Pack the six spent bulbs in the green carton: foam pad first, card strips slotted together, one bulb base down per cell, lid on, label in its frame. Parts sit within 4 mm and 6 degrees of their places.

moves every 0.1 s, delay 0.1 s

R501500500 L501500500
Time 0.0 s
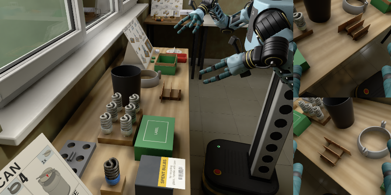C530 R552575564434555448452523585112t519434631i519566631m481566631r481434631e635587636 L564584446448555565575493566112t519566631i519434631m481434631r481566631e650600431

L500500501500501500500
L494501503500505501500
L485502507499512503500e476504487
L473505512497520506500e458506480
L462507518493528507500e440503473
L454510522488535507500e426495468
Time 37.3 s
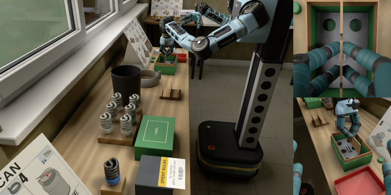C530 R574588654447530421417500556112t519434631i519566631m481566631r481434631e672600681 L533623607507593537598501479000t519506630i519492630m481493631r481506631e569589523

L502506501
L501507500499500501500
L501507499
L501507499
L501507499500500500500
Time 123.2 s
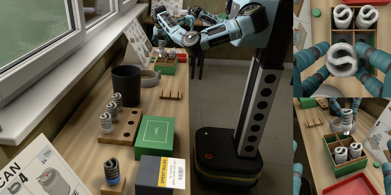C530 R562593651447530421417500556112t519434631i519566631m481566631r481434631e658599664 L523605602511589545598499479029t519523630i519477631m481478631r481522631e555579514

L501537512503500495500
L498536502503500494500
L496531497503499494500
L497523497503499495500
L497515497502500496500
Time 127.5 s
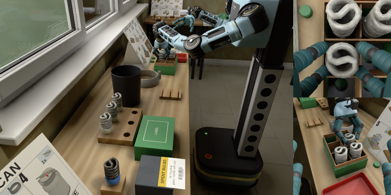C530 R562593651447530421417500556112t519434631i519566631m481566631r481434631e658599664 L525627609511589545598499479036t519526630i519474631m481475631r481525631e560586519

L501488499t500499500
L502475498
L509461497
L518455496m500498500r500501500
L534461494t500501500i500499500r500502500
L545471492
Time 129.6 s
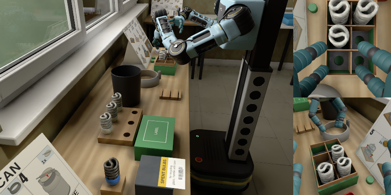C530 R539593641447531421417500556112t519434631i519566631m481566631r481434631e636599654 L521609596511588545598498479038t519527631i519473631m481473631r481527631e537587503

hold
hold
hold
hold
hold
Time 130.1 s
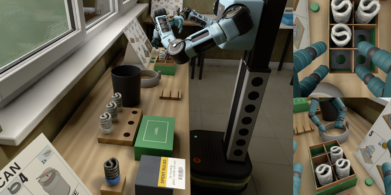C530 R540593642447530421417500556112t519434631i519566631m481566631r481434631e636599655 L522608597511589545598499479038t519527631i519473631m481473631r481527631e538587503

hold
hold
L502497486504498500500
L501495470508497499500
L501492451513495498500
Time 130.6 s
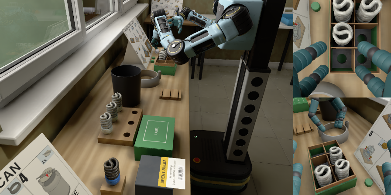C530 R540593642447530421417500556112t519434631i519566631m481566631r481434631e636599655 L522608595510588547598500480038t519527631i519473631m481473631r481527631e538589499

L500489438515493498500
L499488430513492498500
L496489428509492499500
L493490428507492500500
L491490428505492500500
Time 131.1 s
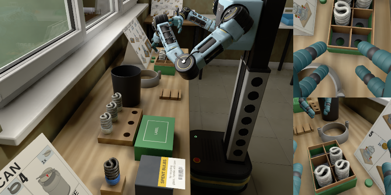C530 R540592641447530421417500556112t519434631i519566631m481566631r481434631e636599655 L521604572506578562599501489038t519527631i519473631m481473631r481527631e546595476

L490490428505492500500
L489490428505492500500
L487490428505492500500
L485490429504492500500
L482489430503492500500
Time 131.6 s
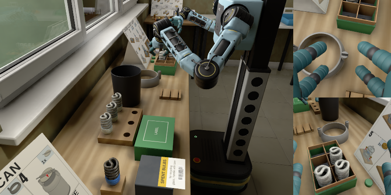C530 R540592641447530421417500556112t519434631i519566631m481566631r481434631e636599655 L516599540497572569600501503038t519527631i519473631m481473631r481527631e564589446

L480489431502491500500
L476489432501491500500
L474490433500492500500
L471490434500492500500
L470490435500492500500
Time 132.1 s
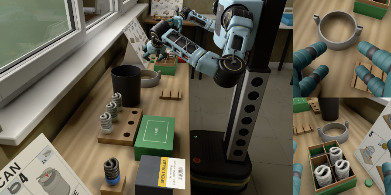C530 R540592641447530421417500556112t519434631i519566631m481566631r481434631e636599655 L508595515489570570599501514038t519527631i519473631m481473631r481527631e574580435

L469490435500491500500
L469492435499491500500
L466499437499491499500
L463508441498491499500
L459520447497492499500
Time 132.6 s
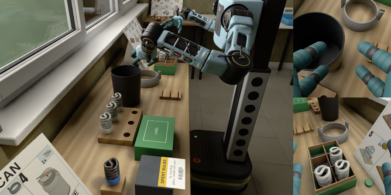C530 R540592641447530421417500556112t519434631i519566631m481566631r481434631e636599655 L495592488482570569597501525038t519527631i519473631m481473631r481527631e576576433

L457530454495493499500
L455538462495494499500
L457542469494495499500
L463539477495496499500
L472531484495497499500
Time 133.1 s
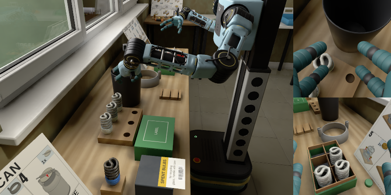C530 R540592641447531421417500556112t519434631i519566631m481566631r481434631e636599655 L477604469477574564594500534039t519527631i519473631m481473631r481527631e565578438

L483519491
hold
L498503498
hold
hold
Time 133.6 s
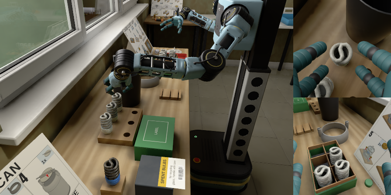C530 R540592641447530421417500556112t519434631i519566631m481566631r481434631e636599655 L469613465477576560593500536039t519527631i519473631m481473631r481527631e557579444

hold
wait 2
L502499501
L502499502
hold
hold
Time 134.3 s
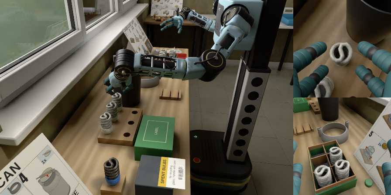C530 R540592641447531421417500556112t519434631i519566631m481566631r481434631e636599655 L469613465476577560593500536039t519527631i519473631m481473631r481527631e558579444

hold
L500503503497500499500t499506500i500494500m500493500r500507500
L498506506494499497500t499507500i500493500
L496509509490499496500m500493500
L495511511487499495500t500503500
L496514510489500496500
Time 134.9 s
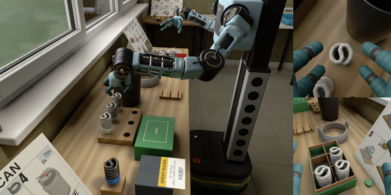C530 R540592641447531421417500556112t519434631i519566631m481566631r481434631e636599655 L469615467478580556593500537050t518533631i519467631m481467631r481533631e556579445

L497516508492500497500
L499518504
L500520501
L501520500
L501518500
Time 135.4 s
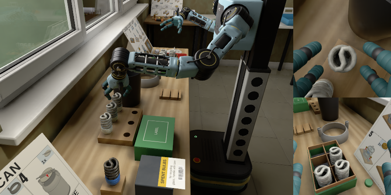C530 R540592641447531421417500556112t519434631i519566631m481566631r481434631e636599655 L467623469482587547593500537052t518534631i519466631m481465631r481534631e554580448

L501512500
hold
hold
hold
hold
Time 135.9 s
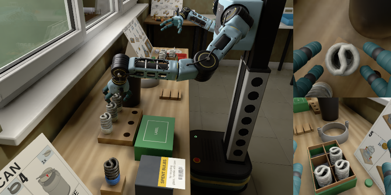C530 R540592641447530421417500556112t519434631i519566631m481566631r481434631e636599655 L467627469482587546593500537052t518534631i519466631m481465631r481534631e554581448

Lt500495500i500505500m500505500r500495500
hold
Lt500495500
Lt500495500i500504500m500505500r500495500
Lt500495500i500504500m500505500r500495500
Lt500495500i500504500m500505500
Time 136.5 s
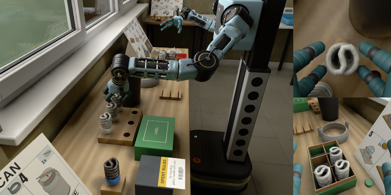C530 R540592641447530421417500556112t519434631i519566631m481566631r481434631e636599655 L467627469482587546593500537039t518527631i519472631m481472631r481527631e554581448

Lt500495500i500504500m500505500r500496500
Lt500495500i500504500m500505500r500496500
Lt500499500i500504500m500505500r500496500
Lt500501500i500499500m500499500r500496500
Lt500496499i500504499m500504499r500496499
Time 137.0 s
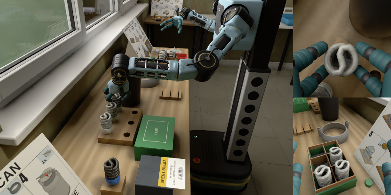C530 R540592641447530421417500556112t519434631i519566631m481566631r481434631e636599655 L467627469482587546593500537034t518524632i519474631m481475631r481524631e554581448

L501500500t500490497i500511497m500512497r500489497
Lt500488497i500515496m500516496r500487496
Lt500490497
hold
hold
R505500502 L501487500m500515495r500488496
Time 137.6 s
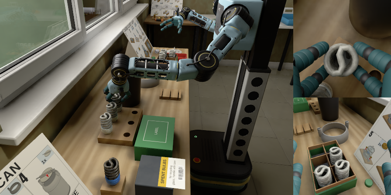C530 R540592641447530421417500556112t519434631i519566631m481566631r481434631e636599655 L467627469482587546593500537030t519522631i519476631m481476631r481522631e554581448

R510500504 L503474500
R517500507 L514461500
R522499509 L528457501500501500500
R527499510 L544461501500502500500t500489496i500516495m500517494r500485495
R529499511 L556469502501503500500t500488496i500518494m500519493r500483494
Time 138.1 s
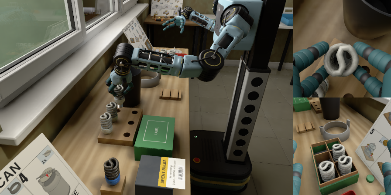C530 R545593644447530421417500556112t519434631i519566631m481566631r481434631e638599653 L472615469481587546593500537030t519521631i519476631m481477631r481522631e557579444

R530500512 L562476510501504500500i500519494m500520493r500482494e551471462
R530500512 L562480520501506499500e548460466
R527500511 L558483535500511499500
R523500510 L552487547500515498500
R517501508 L545490555500517498500
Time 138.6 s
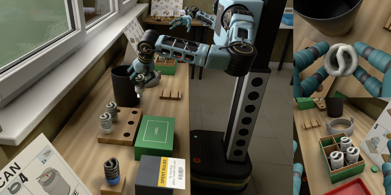C530 R557592648447530421417500556112t519434631i519566631m481566631r481434631e644599649 L496606476484587547595502530029t519521630i519476630m481477631r481521630e576567430

R513500506 L540493558500517499500
R508500503 L538494558501517499500
L537494559501517499500
L536494560501516500500
L535494561500516500500
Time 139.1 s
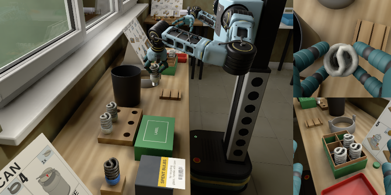C530 R561593650447530421417500556112t519434631i519566631m481566631r481434631e646599647 L512603500496587548600500507029t519521630i519476630m481477631r481521630e576566429

L535494561500516500500
L535493561500516500500
L535493561500514500500
L535493560500511500500
L536493560500508500500
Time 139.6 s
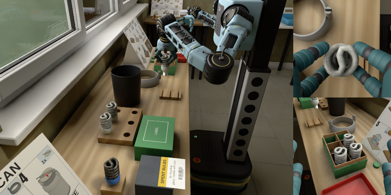C530 R561593650447531421417500556112t519434631i519566631m481566631r481434631e646599647 L527601528507588547599500484029t519521630i519476630m481477631r481521630e561582442

L536493560
L534494561501504500500
L531496562501503500500
L525498564
L518500565500502500500
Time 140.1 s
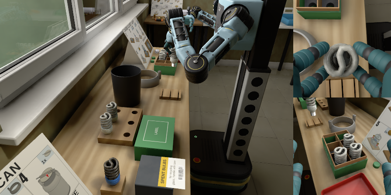C530 R561593650447531421417500556112t519434631i519566631m481566631r481434631e646599647 L540599554510588546598500478029t519521630i519476630m481477631r481521630e547589464

L509503567
L500507567500500500500
L493510566
L488511562501498501500
L488509552501498501500
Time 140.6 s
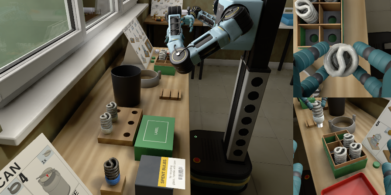C530 R561593651447530421417500556112t519434631i519566631m481566631r481434631e646599647 L541602579511589545597499477029t519521630i519476630m481477631r481521630e540590485

L490507539
L494504523
hold
hold
L499500500
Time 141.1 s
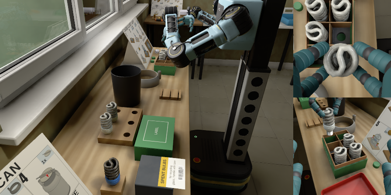C530 R561593651447530421417500556112t519434631i519566631m481566631r481434631e647599647 L537604592510589545598500478029t519521630i519476630m481477631r481521630e538589498

hold
hold
L503499512
L506500525
L509508536
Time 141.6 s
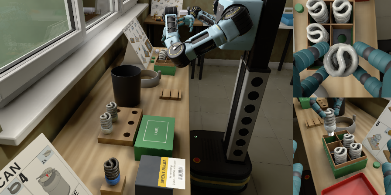C530 R561593650447530421417500556112t519434631i519566631m481566631r481434631e647599647 L538604595510589545598500479029t519521630i519476630m481477631r481521630e538588501

L510518537501500501500
L508529526503500503500
L506537511505500505500
L505537500506500505500
L504532495506500505500
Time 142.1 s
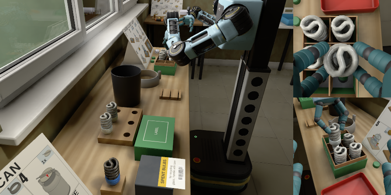C530 R561593651447530421417500556112t519434631i519566631m481566631r481434631e647599647 L540614605507588548598504479029t519521630i519476630m481477631r481521630e541590508

L504522495506500504500
L504515496504500504500
L504509497503500503500
L503506497t499489497i501519494m501520493r501482494
L503503497i501519494m501520493r501482494
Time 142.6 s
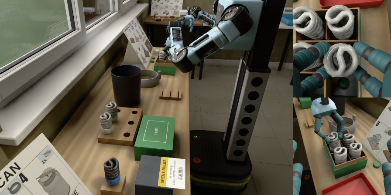C530 R561593651447530421417500556112t519434631i519566631m481566631r481434631e646599647 L541622604502585553597510479029t519521630i519476630m481477631r481521630e544596502

L502502497500500499500i501519494m501520493r501482494
L502501497499500498500i501519494m501520493r501482494
L501500497498500498500i501518494m501520493r501482494
L501500499497500498500i501518494m501520493r501482494
L500501500497500498500i501518494m501520493r501482494
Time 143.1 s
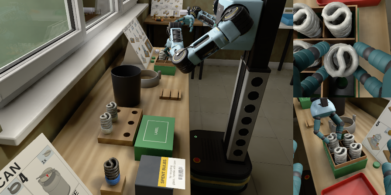C530 R561593651447530421417500556112t519434631i519566631m481566631r481434631e646599647 L542623603504585552597509479029t518521631i519476630m481477631r481521631e544597501

Li501518494m501520493r501482494
Li501518494m501520493r501482494
Li501518494m501520493r501482494
Li501518494m501520493r501482494
Li501518494m501520493r501482494
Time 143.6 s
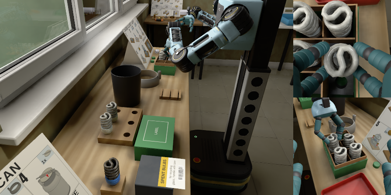C530 R561593651447530421417500556112t519434631i519566631m481566631r481434631e646599647 L542624604505586550597507479029t518521631i519476630m481477631r481521631e544596502

Li501518494m501520493r501482494
Li501518494m501520493r501482493
Li501518494m501520493r501482493
L500499498i501518494m501520493r501482493
Li501518494m501520493r501482494
Li501518494m501520493r501482494
Li501518494m501520493r501482494
Li501518494m501520493r501482493
Li501518494m501520493r501482493
Li501518494m501520493r501482493
L501500499i501518494m501520493r501482493
Li501518494m501520493r501482494
L500501500i501518494m501520493r501482494
L499501501499500499500i501518494m501520493r501482493
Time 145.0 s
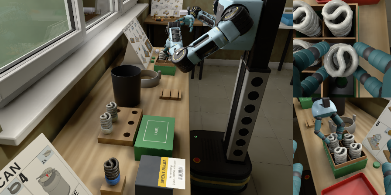C530 R561593651447530421417500556112t519434631i519566631m481566631r481434631e646599647 L541624604505586550597507479029t518521631i519476630m481477631r481521631e544596502

L498502502i501518494m501520493r501482493
L498502502498500498500i501518494m501520493r501482493
L497503503498500497500i501518494m501520493r501482493
L497504503497500497500i501518494m501520493r501482494
L498505502497500497500i501518494m501520493r501482494
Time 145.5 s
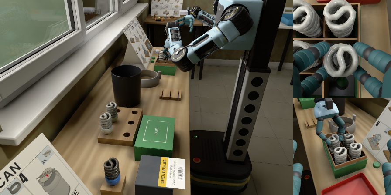C530 R561593651447530421417500556112t519434631i519566631m481566631r481434631e646599647 L540625605507587548598504479029t518521631i519476630m481477631r481521631e544596504

L499505501i501518494m501520493r501482493
L500504500i501518494m501520493r501482493
Li501518494m501520493r501482493
L501501499i501518494m501520493r501482493
Li501518494m501520493r501482494
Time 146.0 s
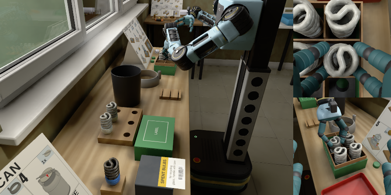C530 R561593651447530421417500556112t519434631i519566631m481566631r481434631e647599647 L540627606510588546598501479029t518521631i519476630m481477631r481521630e544595506

Li501518494m501520493r501482494
Li501518494m501520493r501482494
Lt500490497i501516495m501517494r501485494
Lt500496499i500507498m500507498r500493498
Lt500501500i500499500m500499500r500501500
Lt500503500i500497500m500497500r500503500
Lt500504500i500497500m500496500r500504500
hold
Li500498500
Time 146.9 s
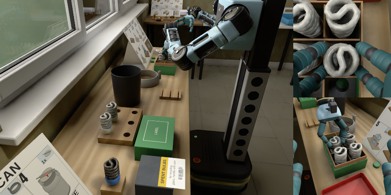C530 R561593651447530421417500556112t519434631i519566631m481566631r481434631e646599647 L540627606509588546598501479037t519526631i519473630m481473631r481525631e544595506

Lt500501500i500501500m500499500
Lt500501500i500500501r500501500
hold
Lt500501500r500501500
hold
